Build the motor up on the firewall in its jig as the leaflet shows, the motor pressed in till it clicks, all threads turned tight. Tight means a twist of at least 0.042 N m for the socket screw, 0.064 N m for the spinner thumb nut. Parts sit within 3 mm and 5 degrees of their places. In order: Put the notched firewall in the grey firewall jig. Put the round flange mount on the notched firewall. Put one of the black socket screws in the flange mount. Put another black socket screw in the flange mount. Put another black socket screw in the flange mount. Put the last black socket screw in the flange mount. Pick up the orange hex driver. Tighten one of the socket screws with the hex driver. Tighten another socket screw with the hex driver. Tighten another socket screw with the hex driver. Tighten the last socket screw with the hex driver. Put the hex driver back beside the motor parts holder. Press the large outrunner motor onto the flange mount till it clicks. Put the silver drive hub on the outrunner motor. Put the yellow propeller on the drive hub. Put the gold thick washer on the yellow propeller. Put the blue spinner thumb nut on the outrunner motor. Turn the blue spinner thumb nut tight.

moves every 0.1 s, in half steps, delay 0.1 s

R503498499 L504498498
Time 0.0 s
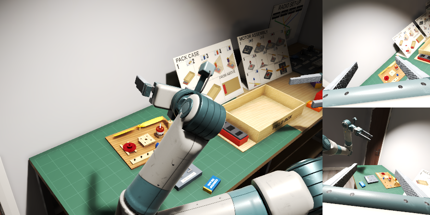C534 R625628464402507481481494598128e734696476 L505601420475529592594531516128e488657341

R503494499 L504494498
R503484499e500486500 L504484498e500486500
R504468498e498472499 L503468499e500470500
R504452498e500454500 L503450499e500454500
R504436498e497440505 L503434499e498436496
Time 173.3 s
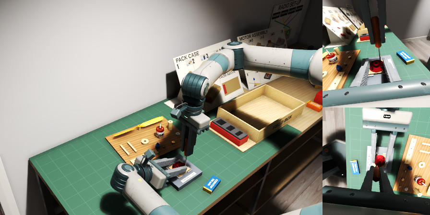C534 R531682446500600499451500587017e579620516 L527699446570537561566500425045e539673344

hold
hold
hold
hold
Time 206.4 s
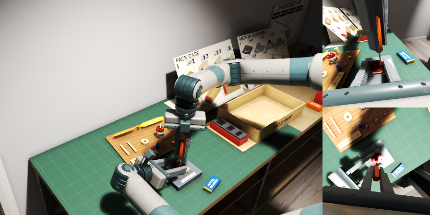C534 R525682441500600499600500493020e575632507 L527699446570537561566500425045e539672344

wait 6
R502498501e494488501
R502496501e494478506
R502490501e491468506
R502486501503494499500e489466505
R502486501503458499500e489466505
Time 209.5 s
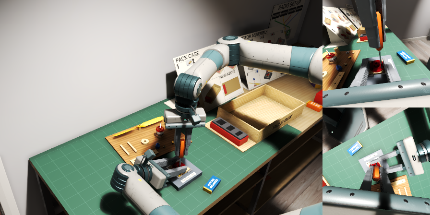C534 R525680441501600500405501470020e572611511 L527699446570537561566500425045e539673344

R503498499500354500500
R503498499500352500500
R501498498500352500500
R501498498500352500500e496480499
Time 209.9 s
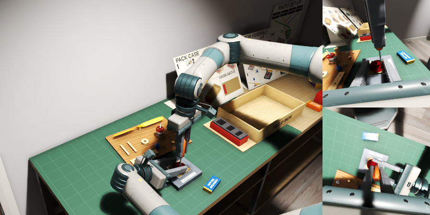C534 R525680441500600500453500412020e572609512 L527699446570537561566500425045e539673344

R501498498500352500500
R501498498500352500500
R501498498500360500500
R501502498500396500500
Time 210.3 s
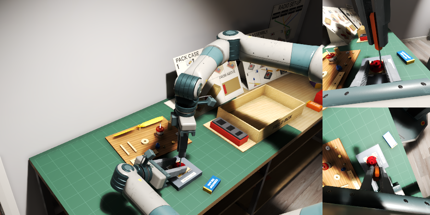C534 R525680441501600500529500404020e571606511 L527699446570537561566500425045e539673344

R501504498
R501506498
R501508498
R501508498500496500500
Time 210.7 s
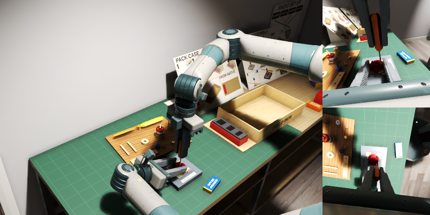C534 R525681441501600500560500420020e571606511 L527699446570537561566500425045e539673344

R500508500
hold
R502508501499508502500
R503508499499544502500
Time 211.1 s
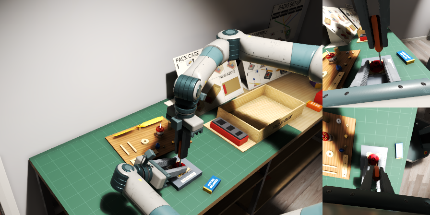C534 R525681441501600500561500421020e571607511 L527699446570537561566500425045e539672344

R503504502500586500500
R503502502501620498500
R503502499501638498500
R503502499501646498500e499512497
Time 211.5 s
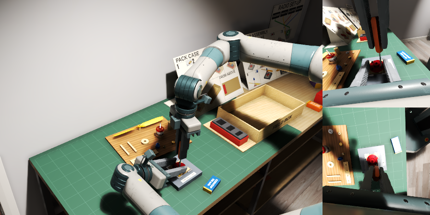C534 R525682441500600499524499403020e572609512 L527699446570537561566500425045e539672344

R503502499501648498500
R503502499501650498500
R503502499501650498500
R503502499501650498500
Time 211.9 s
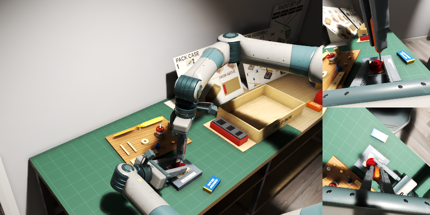C534 R525682441500600500450500414020e572611512 L527699446570537561566500425045e539673344

R503502499501648498500
R503502499501648498500
R503502499501648498500
R503502499500650500500
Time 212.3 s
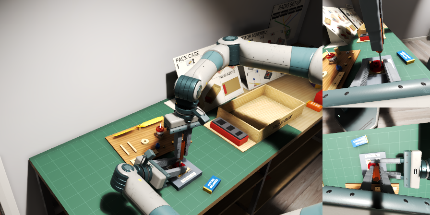C534 R525682441500600500401500483020e572614511 L527699446570537561566500425045e539673344

R503502499500650500500
R503502499500650500500
R503502499501650498500e502520497
R501502498501650498500
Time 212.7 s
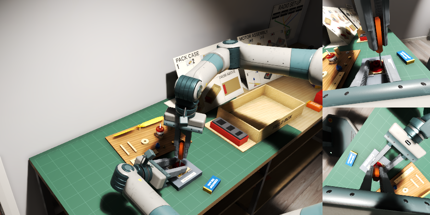C534 R525682441500600500413500549020e573617511 L527699446570537561566500425045e539673344

R501502498501650498500
R501502498503650499500
R500502500502650501500
R502502501502648501500
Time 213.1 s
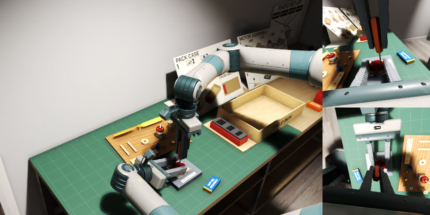C534 R525682441501600500472500596020e573620510 L527699446570537561566500425045e539673344

R502502501502648501500
R502502501502648501500
R500502500501650498500
R500502500501650498500
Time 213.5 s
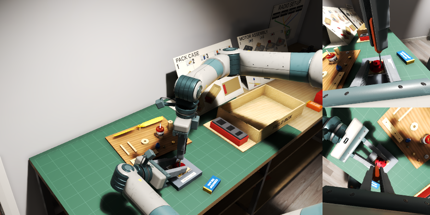C534 R525682441500600499547500588020e574625509 L527699446570537561566500425045e539673344

R502502501503650499500e502526489
R502502501503650499500
R502502501503642499500
R502502501503606499500
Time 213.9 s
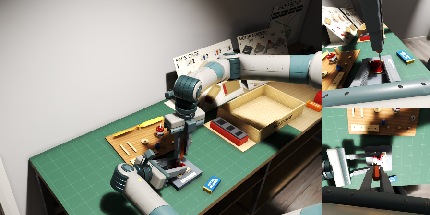C534 R525682441500600499596500529020e575629508 L527699446570537561566500425045e539672344

R502502501503564499500
hold
hold
hold
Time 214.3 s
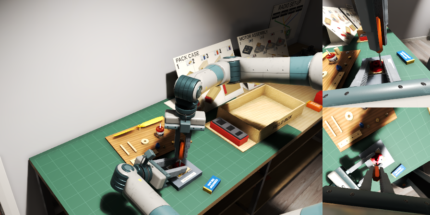C534 R525682441500600499600500493020e575631508 L527699446570537561566500425045e539672344

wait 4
R502498501
R502496501
R502490501
R502486501502494501500
R502486501502458501500e492464509
